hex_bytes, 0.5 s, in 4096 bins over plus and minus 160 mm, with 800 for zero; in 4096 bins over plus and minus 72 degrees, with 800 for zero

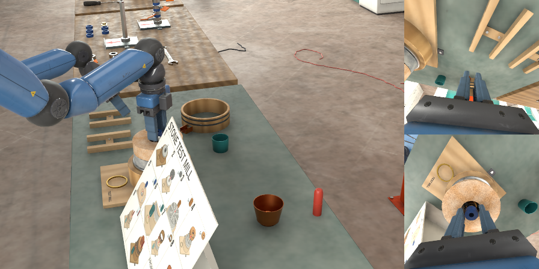R -145 654 1239, 1 100 0, 44 0 90, 35. L -264 678 1438, 44 88 19, -39 0 92, 14. Base. Camera 805, -2 47 88, 100 4 0

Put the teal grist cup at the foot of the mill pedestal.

75B7F95D87B47E8755A17800800800800800800DAA800800800
